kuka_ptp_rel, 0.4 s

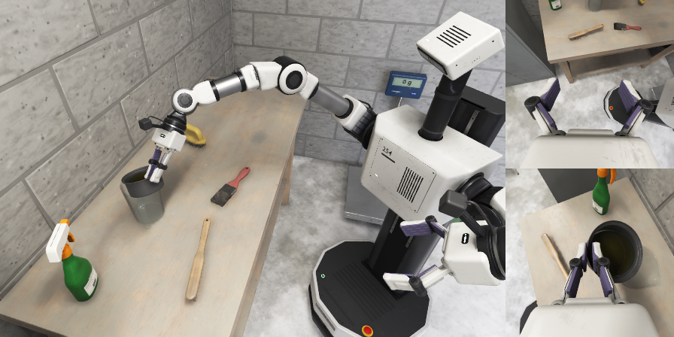R joints 132 9 51 29 -45 132, 823 -267 1123, 64 35 -69, 44 -90 -4, 8. L joints 170 24 85 25 -68 107, 552 276 1258, 33 -68 -65, -87 -49 7, 96. Torso joints 563. Camera 900 425 1693, -37 -66 -65, -87 49 0

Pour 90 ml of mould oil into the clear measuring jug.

R: PTP_REL {A1 -0.02, A2 0.55, A3 0.63, A4 1.92, A5 0.26, A6 -1.23}
R: GRIP(0.0)
